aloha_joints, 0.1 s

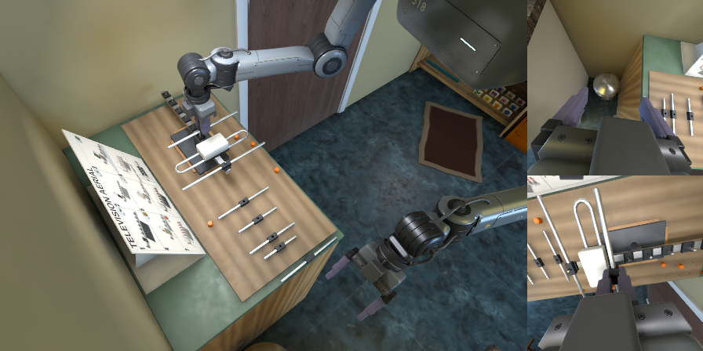R joints 12 0 9 86 -9 -99 -13, 501 -299 186, 0 0 -100, 22 -98 0, 15. L joints -33 16 -6 124 11 -51 16, 372 297 207, 64 11 -76, 17 -98 0, 94. Torso joints 653. Base. Camera 642 371 967, -25 -48 -84, -91 42 4
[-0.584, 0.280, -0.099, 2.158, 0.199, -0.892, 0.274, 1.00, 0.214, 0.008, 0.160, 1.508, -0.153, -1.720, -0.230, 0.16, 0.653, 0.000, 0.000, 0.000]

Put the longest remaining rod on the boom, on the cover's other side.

[-0.584, 0.280, -0.099, 2.158, 0.199, -0.893, 0.274, 1.00, 0.237, 0.035, 0.208, 1.424, -0.166, -1.661, -0.269, 0.00, 0.653, 0.000, 0.000, 0.000]
